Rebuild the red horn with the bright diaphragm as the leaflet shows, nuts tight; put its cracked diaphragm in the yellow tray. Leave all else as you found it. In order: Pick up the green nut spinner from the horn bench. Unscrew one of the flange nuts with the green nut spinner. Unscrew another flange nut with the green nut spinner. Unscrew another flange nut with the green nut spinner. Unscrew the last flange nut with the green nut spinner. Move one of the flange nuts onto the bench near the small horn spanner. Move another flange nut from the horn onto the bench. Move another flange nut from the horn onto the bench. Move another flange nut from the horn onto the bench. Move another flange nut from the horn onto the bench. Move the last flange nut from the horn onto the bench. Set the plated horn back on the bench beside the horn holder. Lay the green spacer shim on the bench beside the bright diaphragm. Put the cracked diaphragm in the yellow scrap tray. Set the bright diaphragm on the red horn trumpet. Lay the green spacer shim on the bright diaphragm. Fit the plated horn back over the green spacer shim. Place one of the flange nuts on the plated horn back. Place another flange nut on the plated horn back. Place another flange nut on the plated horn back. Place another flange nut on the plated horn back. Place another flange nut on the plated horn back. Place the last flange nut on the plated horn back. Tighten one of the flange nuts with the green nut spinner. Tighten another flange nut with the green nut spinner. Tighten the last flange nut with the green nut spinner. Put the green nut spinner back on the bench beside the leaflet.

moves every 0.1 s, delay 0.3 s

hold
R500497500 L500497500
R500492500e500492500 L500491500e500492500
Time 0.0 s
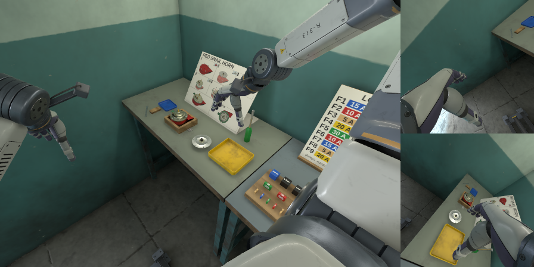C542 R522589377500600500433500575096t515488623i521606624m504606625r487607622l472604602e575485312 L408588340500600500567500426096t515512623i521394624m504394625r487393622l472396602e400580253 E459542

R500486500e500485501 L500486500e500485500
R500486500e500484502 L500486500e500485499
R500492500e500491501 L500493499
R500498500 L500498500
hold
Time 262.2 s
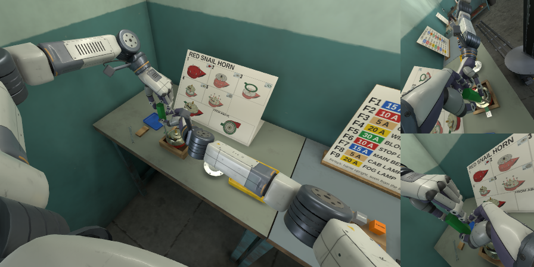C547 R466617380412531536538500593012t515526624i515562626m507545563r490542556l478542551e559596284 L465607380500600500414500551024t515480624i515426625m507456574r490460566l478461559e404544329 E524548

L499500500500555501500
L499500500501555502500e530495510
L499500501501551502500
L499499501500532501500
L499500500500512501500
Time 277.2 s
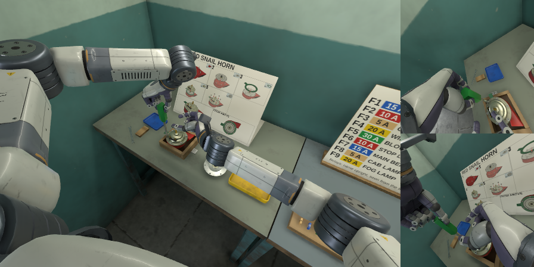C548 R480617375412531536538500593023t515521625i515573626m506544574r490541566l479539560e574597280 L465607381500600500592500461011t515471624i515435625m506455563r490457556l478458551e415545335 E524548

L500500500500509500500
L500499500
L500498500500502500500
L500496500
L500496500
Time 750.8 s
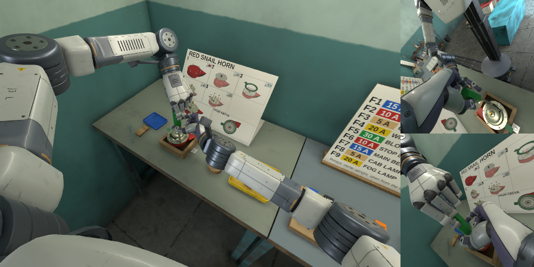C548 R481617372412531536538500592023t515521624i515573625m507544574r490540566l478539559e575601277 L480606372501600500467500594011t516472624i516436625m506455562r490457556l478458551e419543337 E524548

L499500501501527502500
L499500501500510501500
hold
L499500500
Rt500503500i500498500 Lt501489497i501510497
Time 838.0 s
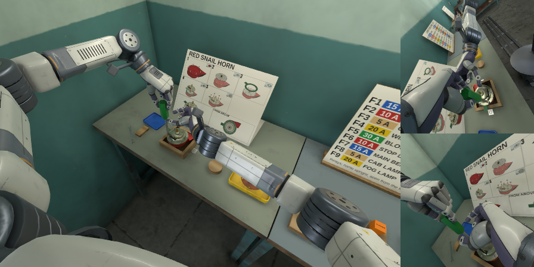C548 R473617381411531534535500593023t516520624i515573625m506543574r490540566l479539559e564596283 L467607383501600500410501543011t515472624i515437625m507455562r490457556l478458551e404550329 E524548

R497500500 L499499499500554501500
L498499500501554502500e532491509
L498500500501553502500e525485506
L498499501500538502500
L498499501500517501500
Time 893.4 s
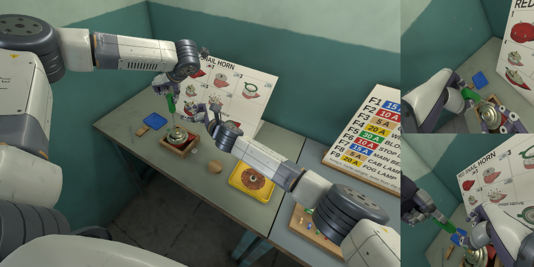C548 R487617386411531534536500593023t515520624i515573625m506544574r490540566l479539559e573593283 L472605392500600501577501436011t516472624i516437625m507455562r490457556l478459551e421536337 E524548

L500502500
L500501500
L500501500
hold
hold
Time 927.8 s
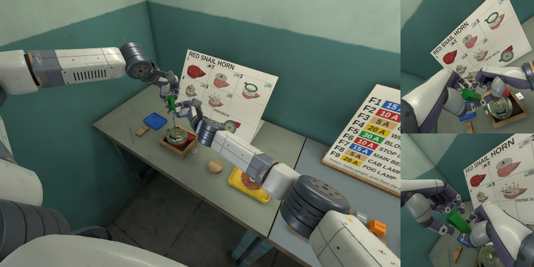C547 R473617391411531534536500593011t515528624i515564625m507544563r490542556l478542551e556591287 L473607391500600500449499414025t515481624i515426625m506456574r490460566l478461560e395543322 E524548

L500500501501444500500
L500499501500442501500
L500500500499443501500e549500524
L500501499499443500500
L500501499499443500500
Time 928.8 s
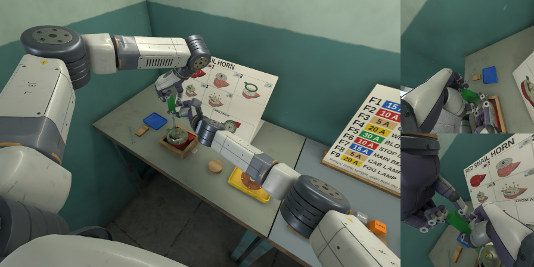C548 R473617391411531534536500593011t515528624i515564625m507544563r490542556l478542551e556591287 L472606392501600500598499479025t515481624i515426625m506456574r490460566l478461560e430541341 E524548

hold
hold
hold
Ri501489497m500501500r500501500 Lt500499500
Rt501506499i501495499 Lt500495500i500504500
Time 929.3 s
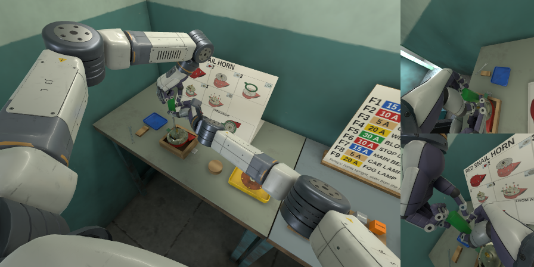C547 R473617391411531534536500593011t515528624i515564625m507544563r490542556l478542551e557591287 L472606392500600500598500519025t515481624i515426625m506456574r490460566l478461560e439540342 E524548

Rt500499500i501500500m500499500r500499500
Rt500497500i500502500m500499500r500499500 Lt500495500i500504500
Rt500496500i500504500 Lt500496500i500504500
Rt500494500i500507500m500500503r500499502l500499502 Lt500496500i500504500
Rt500496500i500506500m500499506r500499504l501498503 Lt500496500i500504500
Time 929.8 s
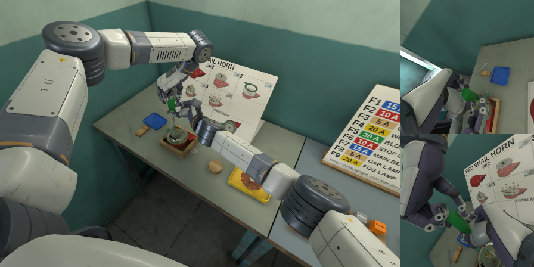C548 R473617391411531534536500593013t515526624i516565625m507544563r490542556l478542551e556591287 L472606392500600500598500518019t516476624i515429625m506456574r490460566l478461560e439540342 E524548

Rm499499509l501497504 Lt499496500i499504500
Rm499500506r500499506l501499504 Lt500496500i500504500
Rm500501505l500500504 Lt500497499i500502499
Rm500500502r500500504 Lt500493498i501507498m500500498r500499498l501499498
Rm500500502r500500502 Lt501488496i502512496m500500497r500500497
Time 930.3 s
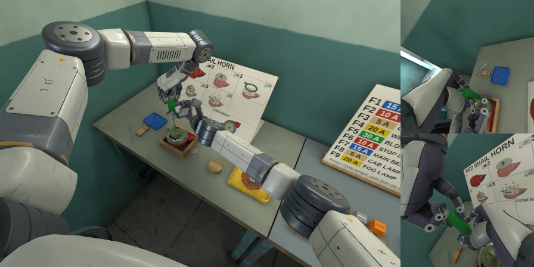C548 R473617391411531534536500593021t515521624i515572625m506543570r490541560l479539555e556591287 L472606392500600500598500518012t515472625i515433625m506456574r490460566l478461560e439540342 E524548

Rr500500502l500500501 Li502512497m500500497r500500497l501500497
Lt501488497i502512497m500500497r500500497l501500497
Rm500500501l501500501 Lm500500497r500500497
Lm500500497r500500497l500500498
Lm500500497r500500497l500500498
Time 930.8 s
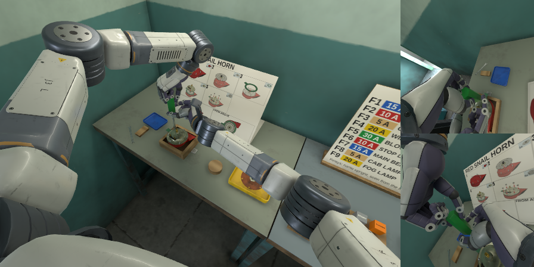C548 R473617391411531534536500593022t515521624i515572625m506543574r490540566l478539559e556591287 L472606392500600500598500518010t515470624i516434625m506456571r490460563l479461557e439540342 E524548

L500500500500506500500e497496499
L500500500500516500500m500500497r500499497l500499498
L500500500500530500500
L500500501500544500500m500500497r500499498l500499498e473488493
L501500501500553500500
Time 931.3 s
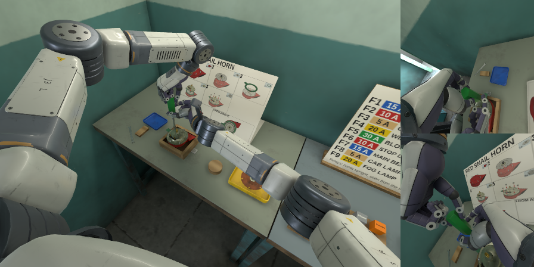C548 R473617391411531534536500593022t515521624i515572625m506543574r490540566l479539559e556591287 L472606392500600500599500512010t515470624i516434625m506456567r490460559l479460554e438540342 E524548

L501500500500556500500e459490486
L501501500500557500500i501512497m500499499r500499499l500499499
L501500500500557500500e453498480
L500500499500557500500
L500501499500556499500r499498499
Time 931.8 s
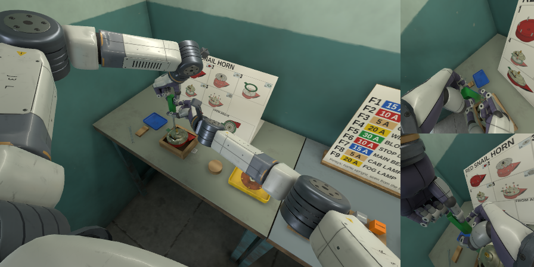C547 R473617391411531534536500593022t515521624i515572625m506543574r490540566l479539559e556591287 L473606392500600500575500434010t515470624i516434625m506456563r490459557l478459551e424535338 E524548

L500501499500553499500e462508477
L500501500500549499500
L500501500500544500500
L499501500499540500500
L499501500499537500500
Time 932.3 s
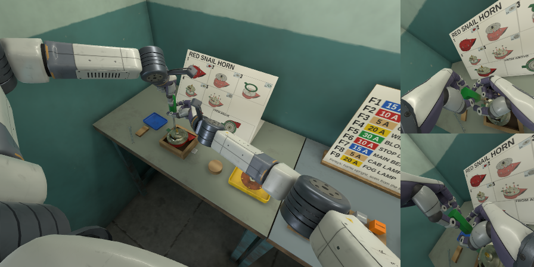C547 R473617391411531534536500593022t515521624i515572625m506543574r490540566l479539559e557591287 L474606392500600500487500401010t516470624i515434625m506455563r490457556l478458551e402537327 E524548

L499501501500535499500
L499501501500536499500e499514501
L499500500500537500500e502521504
L499500500500537500500e506524507
Re500501501 L500500500500542500500e514526512
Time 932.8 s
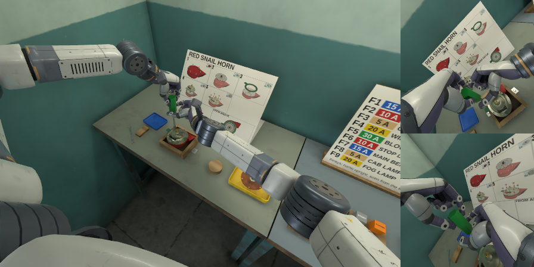C547 R473617391411531534536500593022t515521624i515572625m506543574r490540566l479539559e556591287 L473606391500600500427500432010t516470624i515434625m506455563r490457556l478458551e395540322 E524548

L500501499500549500500
L500501499500554500500
L499500500500556500500
L499500501500558500500
L499501501500558500500e562499528
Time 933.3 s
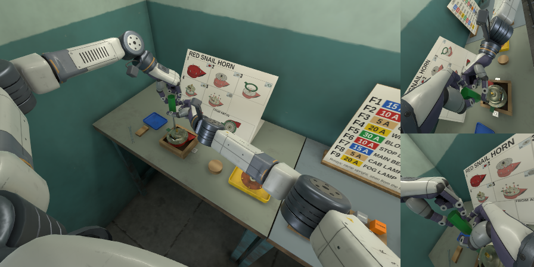C547 R473617391411531535536500593022t515521624i515572625m506543574r490540566l479539559e557591287 L473606391500600500400500500010t516470624i515434625m506455563r490457556l478458551e401551327 E524548

L500500500500544501500
L500499500500522501500
hold
hold
hold
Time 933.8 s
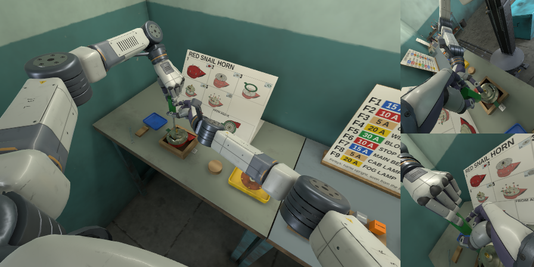C548 R473617391411531534536500593022t515521624i515572625m506543574r490540566l479539559e556591287 L472607391501600500436501577010t516470624i515434625m506455563r490457556l478458551e425553339 E524548

hold
Rt500501500 Lt500489497
Rt500505500i500496500 Lt500495499i501506499
Lt500501500i500499500
Rt500505500i500496500 Lt500502500i500498500
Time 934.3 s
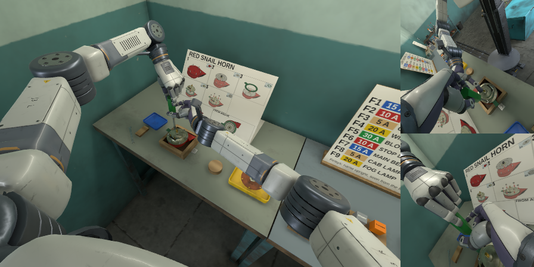C548 R473617391411531534536500593022t515521624i515572625m506543574r490540566l479539559e556591287 L472606391501600500438501578010t516470624i515434625m506455563r490457556l478458551e427553340 E524548

Rt500504500i500496500 Lt500504500i500496500
Rt500504500i500496500 Lt500509500i500492500m500501503r500502502l500501502
Rt500504500i500496500 Li500495500m500501506r500501504l500501503
Rt499500500i499500500 Lr500502507l501502506
Rt500504499i500495499m500500499r500500499 Lt499501500m500500506l501501504
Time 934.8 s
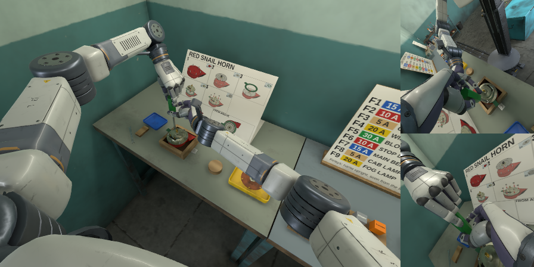C548 R473617391411531534536500593013t515527624i516567625m506543574r490540566l479539559e556591287 L472606391500600500438500578016t516474624i515431625m506455563r490457556l478458551e427553340 E524548

Rt501509497i501490497m500500497r500500497l500500498 Lm500500506r500500504
Rt501513496i502487496 Lr500500502l500500502
Rm500500497r500500497l500500497 Lr500500502
Rm500500497r500500497 Lm500500501l500500502
Rm500500497l501501498 L500500500500494500500r500500502
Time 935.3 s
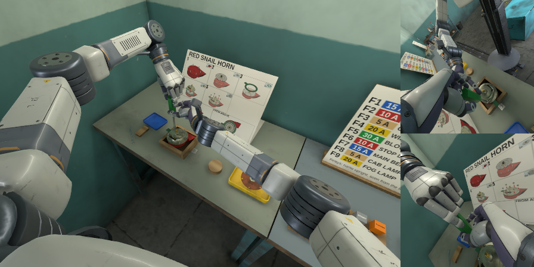C548 R473617391411531534536500593010t515529624i515565625m506543572r490540564l479539558e556591287 L472606391500600500438500578024t515480624i515426625m506457572r490459563l478460556e427553340 E524548

Rt501512497m500500497r500500497l501501498 L500501500500485500500r500501501l501500501
L500501501500470500500r500501501
Rm500500497r499500497l500500498 L500500501500455500500e452499480
L500499501501445500500l500501501
Rm500500497r500501498l500500498 L500499500501443500500e448492472
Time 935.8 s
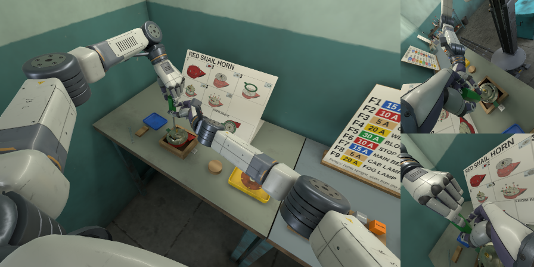C548 R473617391411531534536500593010t515529624i516565625m506543568r491540560l479540555e556591287 L472607391500600500427500569023t515480624i515426625m506457574r490459566l478460559e424553339 E524548

L500499500501446499500
L501499500500451499500
Rm500501499r499501499l500501499 L501499501501455499500
L501500501501458499500
L501500500501459499500
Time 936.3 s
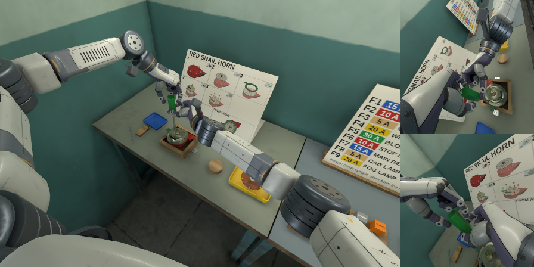C547 R473617391411531534536500593010t515529624i516565625m507543564r491541558l479540552e557591287 L472606392499600500402499483023t515480624i515426625m506457574r490460566l478461560e401551328 E524548

Rm500501499r500501499 L501500500500460500500e496491496
L500500500500460500500
L500500501500459500500
L500500501500457500500
L500500501500451500500
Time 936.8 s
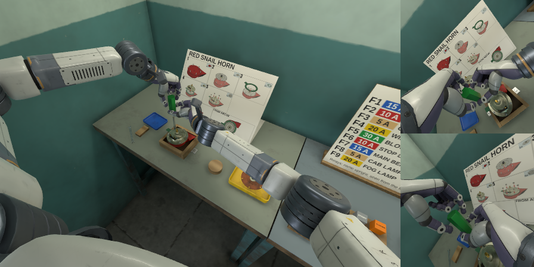C547 R473617391411531534536500593011t515529624i516565625m507545563r490542556l478541551e557591287 L473606392499600500438500421023t515480624i515426625m506457574r490460566l478461560e394547321 E524548

L500500501500445500500
L500500501500443500500
L500499501500442500500e543498526
L500500500500442501500
L500500500500442501500
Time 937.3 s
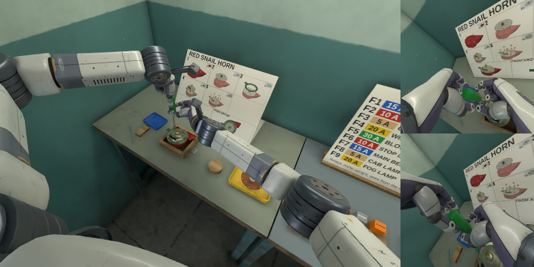C548 R473617391411531534536500593011t515529624i516565625m506545562r490542556l478541551e556591287 L473606392501600500518500402023t515480624i515426625m506457574r490460566l478461560e401547327 E524548

Re500500499 L500502499499442501500e548501519
L500501499498443501500e547488514
L500500499499443501500e548478511
L500499499500451500500e539480507
L500498499500471500500
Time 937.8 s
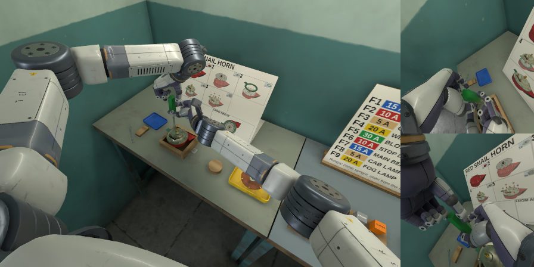C548 R473617391411531534536500593011t515529624i515565625m506545562r490542556l478541551e556591287 L472607392500600501593500464023t515480624i515426625m506457574r490460566l478461560e423547339 E524548

L500499500
hold
hold
hold
hold
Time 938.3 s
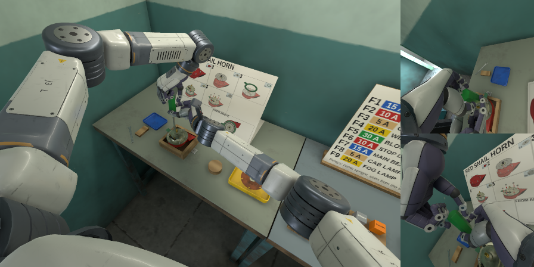C548 R473617391411531534536500593011t515529624i515565625m506545562r490542556l478541551e556591287 L472606392500600500598500519023t515480624i515426625m506457574r490460566l478461560e438541342 E524548

Rt501508498i501493498 Lt500495500i500505500
Rt500501500i500499500
Rt500498500i500502500 Lt500495500i500505500
Rt500496500i500503500 Lt500495500i500505500
Rt500493500i500506500m500499502r500499501l500499501 Lt500496500i500505500
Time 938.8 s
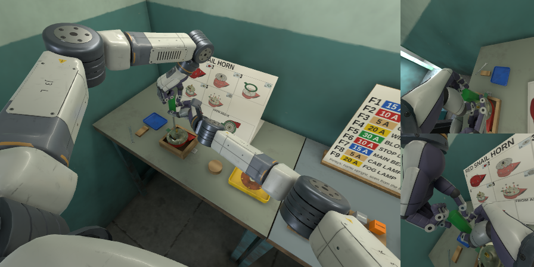C548 R473617391411531534536500593011t515529624i515565625m506545562r490542556l478541551e556591287 L472606392500600500598500518020t515478624i515429625m506457574r490460566l478461560e439541342 E524548

Rm500499506r500497503l500499504 Lt500495500i500505500
Rr500499506l500499503 Lt500499500i500501500
Rm500500506r500499505l501499506 Lt501495498i501506498m500500499r500500499l501499499
Rm500500506 Lt501490497i502511497m500500497r500500497l501500497
Rr500500502l501499504 Lt501487496i502513496l501500497
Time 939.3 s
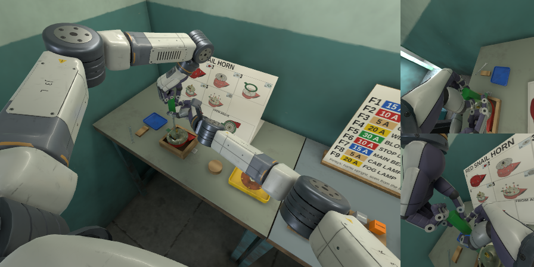C548 R473617391411531534536500593021t515522624i515572625m507544566r490540558l478540554e556591287 L472606392500600500598500518012t515472625i515434626m506457574r490460566l478461560e439541342 E524548

Rm500500503r500500502 Lm500500497r500500497l501500497
Rr500500502 Lm500500497r500500497l501499497
Rr500500502 Lm500500497
Lm500500497r500500497l500500498
L500500500500504500500m500500497r500499497l500500498e499494499
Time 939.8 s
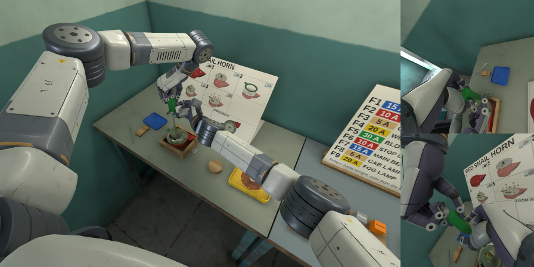C548 R473617391411531534536500593022t515521624i515573625m507544573r490540564l479539559e556591287 L472607392500600500598500518010t515471624i516435625m507456570r490460563l479461556e439541342 E524548

L500500500500512500500e496485497
L500499501500525500500m500500497r500499498l500499498
L499500501500541500500
L499500501500552500500
L500500501500555500500m500499498r500499499l500499499
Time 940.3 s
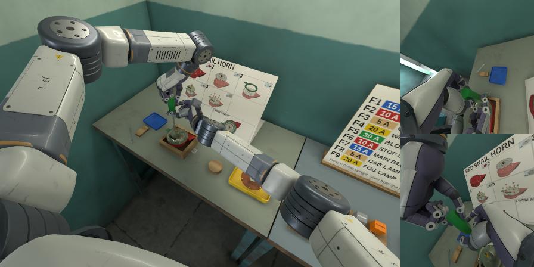C548 R473617391411531534536500593022t515521624i515573625m507544574r490540565l479539559e556591287 L472606392500600500600500507010t515471624i516435625m507456566r490459559l479460553e438538342 E524548

L501500501500556500500
L501500500500557500500e453498481
L501500500500557499500r499499499
L501500500500557499500e455503476
L500500500500554499500
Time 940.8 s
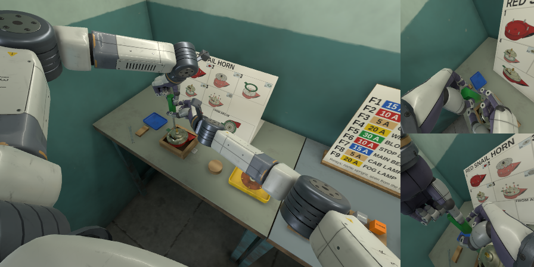C547 R473617391411531534536500593022t515521624i515573625m507544574r490540565l479539559e556591287 L473606392499600500565500424011t515471624i516435625m507455563r490458557l478459551e421535337 E524548

L500500500500550500500
L500500500500546500500
L501500500500542499500
L500500500500537499500
L500500500500536499500
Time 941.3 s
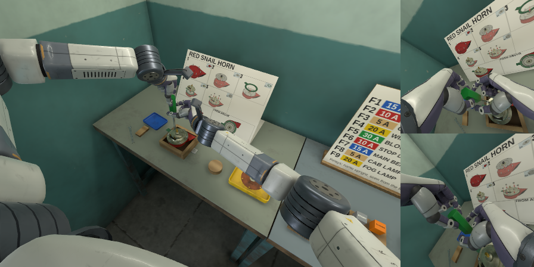C547 R473617391411531534536500593022t515521624i515573625m507544574r490540565l479539559e556591287 L473606392499600500475500403011t515471624i516435625m507455562r490458556l478458551e400537326 E524548

L500500500500535500500
L500500501500536500500e502519504
L501500500500537500500e505526507
L500500499500540499500e510527511
L500500498500547500500
